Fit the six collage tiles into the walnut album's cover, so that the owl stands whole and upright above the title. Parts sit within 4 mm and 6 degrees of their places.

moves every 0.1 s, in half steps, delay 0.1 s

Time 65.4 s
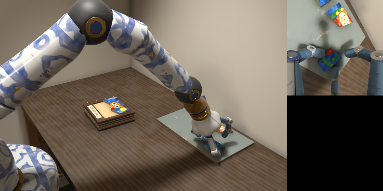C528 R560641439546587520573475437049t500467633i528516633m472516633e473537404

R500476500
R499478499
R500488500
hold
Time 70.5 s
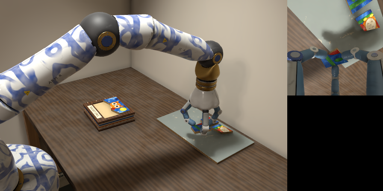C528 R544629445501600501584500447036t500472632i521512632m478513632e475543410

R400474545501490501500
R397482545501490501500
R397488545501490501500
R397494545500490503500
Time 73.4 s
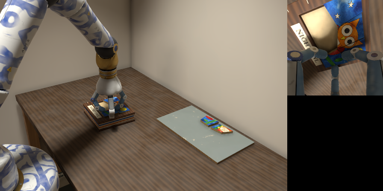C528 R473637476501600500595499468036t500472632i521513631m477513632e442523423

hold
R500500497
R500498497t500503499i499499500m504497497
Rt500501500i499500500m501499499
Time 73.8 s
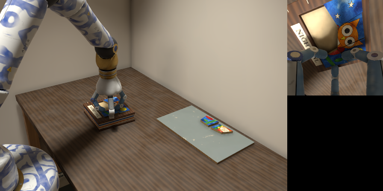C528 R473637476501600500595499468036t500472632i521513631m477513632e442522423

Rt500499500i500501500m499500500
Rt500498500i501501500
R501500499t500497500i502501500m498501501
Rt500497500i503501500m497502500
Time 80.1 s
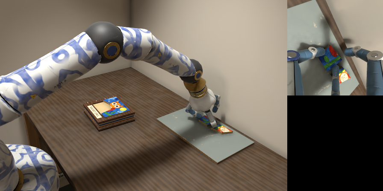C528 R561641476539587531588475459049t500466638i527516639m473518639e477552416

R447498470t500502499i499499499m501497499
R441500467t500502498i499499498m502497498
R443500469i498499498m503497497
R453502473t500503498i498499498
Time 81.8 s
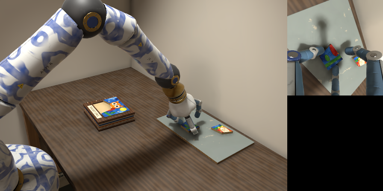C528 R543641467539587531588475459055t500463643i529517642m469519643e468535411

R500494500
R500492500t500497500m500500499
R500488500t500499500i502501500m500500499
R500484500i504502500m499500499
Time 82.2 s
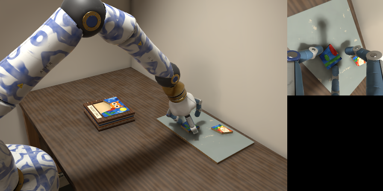C528 R543639467539587531588475459058t500460643i529517642m468520643e468535410

R500478500t500500499i504503500m498500499
R499474499i504502500m497500500
R500482500
hold
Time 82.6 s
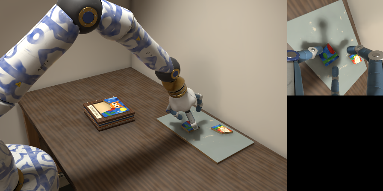C528 R543635467539587531588475459062t500460642i534519642m466519642e466533410

R500500500i501501500m499501500
hold
R500498500500498500500t500502498i498499497m502499497
R500498500493492504500t500504497i499499500m501499500
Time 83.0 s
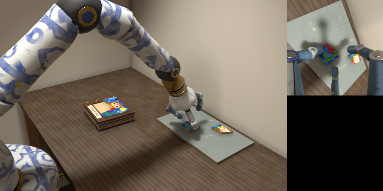C528 R543635467539587531588475459064t500460642i535520642m465520642e466532409

R500498500484484507500t500504498i495497499m505497499
R500498500476476512500t500500499i498499498m502499498e520520501
R500498500468468516500t500500499i500500499m501500499
R501500499466460519500t500501500i497499499m503499499
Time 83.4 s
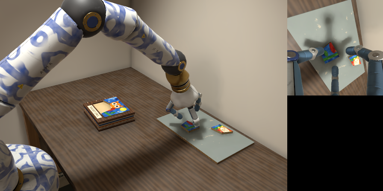C528 R543634466529593524594477475056t500463640i531518640m469518640e468535409

R497506500465456525500t500500499i500500498m500500498
R499510499470460523500t500500501i499500499m500500499
R500514500477464522500t500503499i497498498m503498498
R500514500483472517500t500500499i501500500m499500500
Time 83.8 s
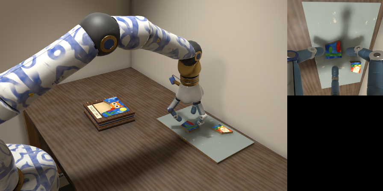C528 R542635466508599507599491509055t500464639i530518638m470518639e475546414

R499514499488482511500t500502499i497498499m503498499
R497508500494492506500t500498499i502501499m498501499
Rt500499499
hold
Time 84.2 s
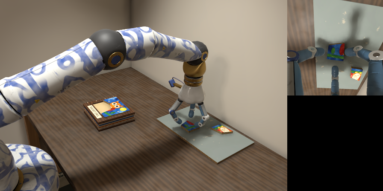C528 R541638466500600500598500521052t500465638i529517637m471517637e479557418

hold
R501508501
R504516502500498500500
R503522500
R500524500t500502498i498499497m502499497
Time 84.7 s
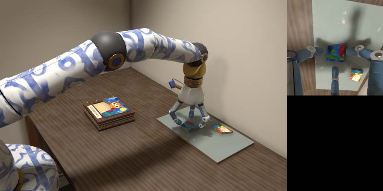C528 R542639466500600500598500522055t500464637i531518637m469518637e479558418

R500520500t500502499i497499499m503499499
R500512500t500504498i495497498m505497498
R500506500t500502497i499499498m502499498
R500504500t500501500i499499499m501499499
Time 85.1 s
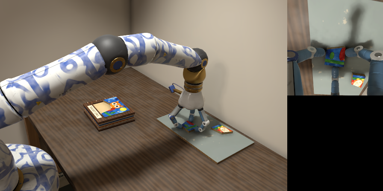C528 R542643466500600500598500522050t500466636i528516635m472517636e480560419

R500504500t500498500i501500498m499500498
Rt500500501i500500499m499500500
Rt500502499i497498498m503498498
Rt500505498i494497497m506497497
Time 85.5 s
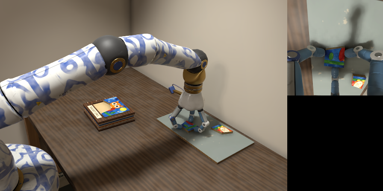C528 R542644466500600500598500522049t500466635i528516633m472516634e480561419

R500496500
R500492500t500505496i495497497m505497497
R500484500
R500476500i495496498
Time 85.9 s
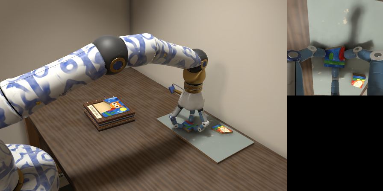C528 R542643466500600500598500522044t500468634i526515632m475515632e480560419

R499476499m503498499
hold
R500496500
hold
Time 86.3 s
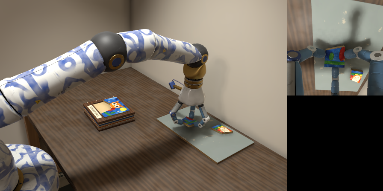C528 R542639466500600500598500522044t500468633i526516633m475515632e479558418

hold
R490486504500508500500t500504499i495495497m503497499
R477472508500516500500
R457458513500526500500
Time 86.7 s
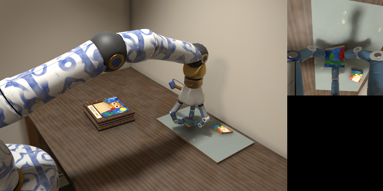C528 R541639466500600500598500520044t500468633i526516633m475515632e479557418

R440454518499538499500
R424456525499546499500
R413462530499550499500
R406468531500554500500t500505498i496494497
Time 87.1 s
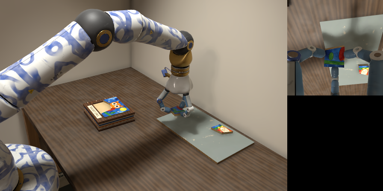C528 R529630470502600499600498493044t500468633i526515632m475514632e470544419

R403476531500554500500
R400482531499554499500
R399488533499556499500
R400494531500556500500e444470514
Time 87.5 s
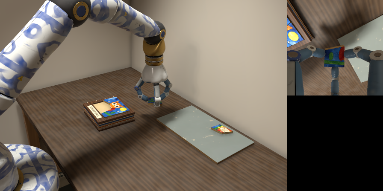C528 R509625477504600498589495455044t500467633i526515632m476514632e456531422

R401498533501556499500e446476513
R400502531500556497500
R400508531500556497500
R400516531501556499500m501498499
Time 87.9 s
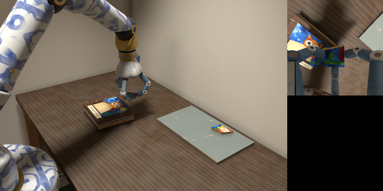C528 R488624483507600497563493423044t500467633i526515632m476514632e444526426

R404522530503556497500
R417526526503550497500
R432530521503542497500
R453528514501530499500m503500499
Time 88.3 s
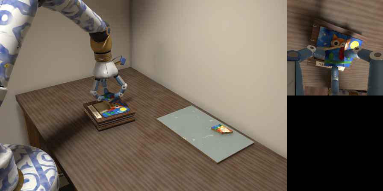C528 R468629490508600496527494404044t500468633i526515632m476513631e432524431

R473522509500518500500
R487512504500508500500
hold
hold
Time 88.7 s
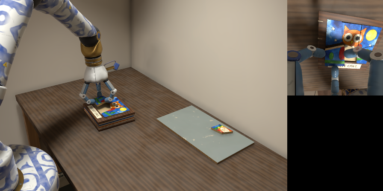C528 R462633492509599495512494401044t500468633i527515632m476513631e428526435

R500500500500500500500
R500500500
R500500500499502501500
R504502499495504510500m502498499
R507504499491508517500
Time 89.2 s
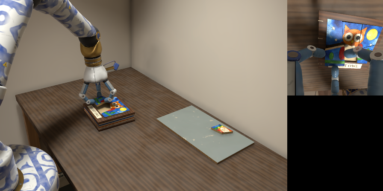C528 R461633492509599495511494401044t500468633i527515632m476513631e428526435

R507506499494506514500
R503508500
R500508500500502500500
R499510499
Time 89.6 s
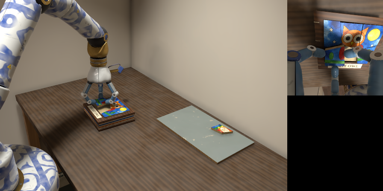C528 R462635492500600491508491401044t500468633i527515632m476513631e432529437

R499508499
R500506500t500504499i494495497m503499499
hold
hold
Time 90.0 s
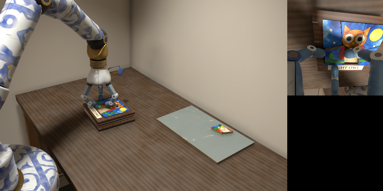C528 R462636492500600490507490401042t500468633i526515632m478512631e432530437

hold
R500488500
R500478500
R500482500
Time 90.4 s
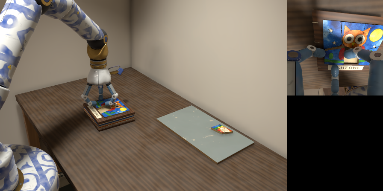C528 R462636492500600490507490401041t500468634i525515632m479512630e432530437

hold
hold
hold
R503502497497496514500
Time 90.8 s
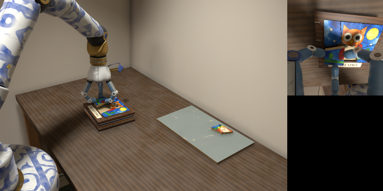C528 R462633492500600490507490401041t500468634i525515632m479512630e432529437

R506502500494494525500
R507504502497496520500
R501506499
R499508499
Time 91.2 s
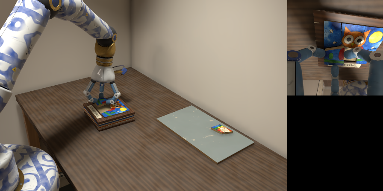C528 R463634492488599488511489401041t500468634i525515632m479512630e437532438

R500508500500500500500
R500508500
R500506500
hold
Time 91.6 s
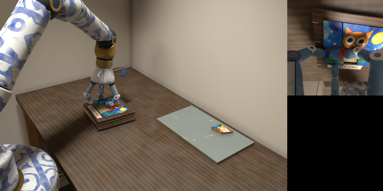C528 R462636492488599488511489401041t500467634i525515632m479512630e438533438

R501500499
hold
hold
R497500503
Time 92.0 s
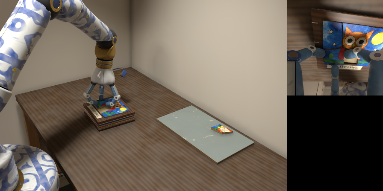C528 R462636492488599488511489401041t500467634i525515632m479512630e438533438

R496500504i497495498
Rt500501499i499498499
R499498501t500499501i501500500
Ri501501500m499501500
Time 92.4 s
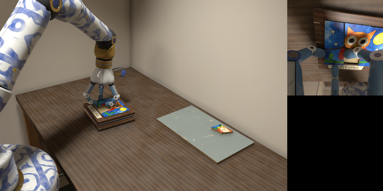C528 R462636492488599488511489401041t500467634i525515632m479512630e438533438

Rt500499502i502501500m498501500
Rt500499501i501501500
Ri501501501m498501500
hold
Rt500499500
R500498500
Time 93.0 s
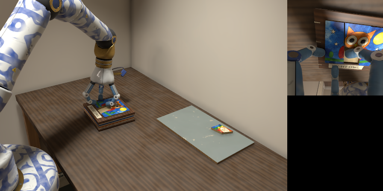C528 R462636492488599488511489401045t500467635i527517633m477513631e438533438

R500496500
R500492500t500500499m498501500
R500488500t500502499i501500500m496502502
R500480500m496503503
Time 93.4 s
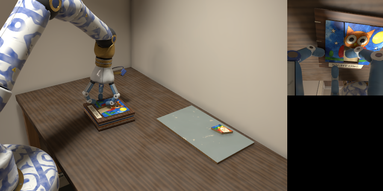C528 R462635492488599488511489401047t500466634i527517633m476514631e437533438

R500476500
R499482499
hold
Rm499500500
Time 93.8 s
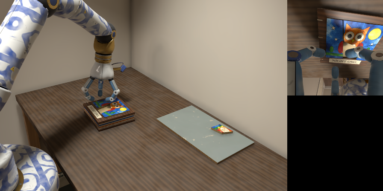C528 R462631492488599488511489401049t500468634i528517633m472516633e437531437

hold
R504498499500498500500t500498502i503501504m497501503
R516492496500496497500t500494507i507503509m493504509
R531484492503492494500t500493507
R553478486506488492500t500495505
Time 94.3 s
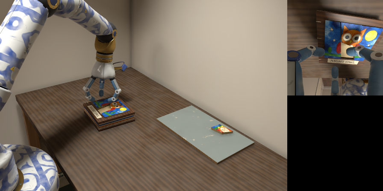C528 R464630492490599488513489401059t500464638i533519639m467519639e437531437

R571474479509484489500t500498502
R587478475509482486500t500497502
R596482473507480485500t500500501
R598486473507480485500t500501499e530494474
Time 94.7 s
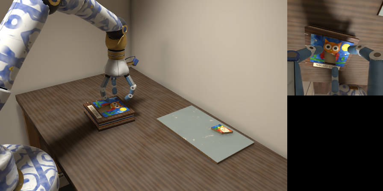C528 R480625487499600493525493403065t500460643i535520642m465520642e440528432

R600488472507480485500
R601490470506480483500t500499500
R603494472505482482500
R603498472505482482500
